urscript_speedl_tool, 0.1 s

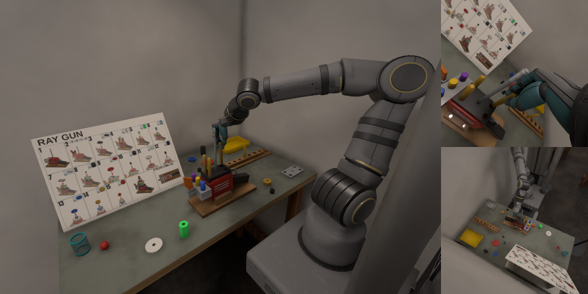R -9 302 623, -3 100 1, -60 -3 80, 3, tips 12 30 104, 20 45 106, 5 46 105. Base. Camera 507, -1 45 89, 100 3 0

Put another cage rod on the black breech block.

speedl(in_tool([-0.003, 0.006, 0.022, 0.00, 0.00, 0.00]), a=5)
rq_move(255)
set_thumb([0.000, 0.000, 0.000])
set_index([0.000, 0.000, 0.000])
set_middle([0.000, 0.000, 0.000])
set_base([0.000, 0.000, 0.00])
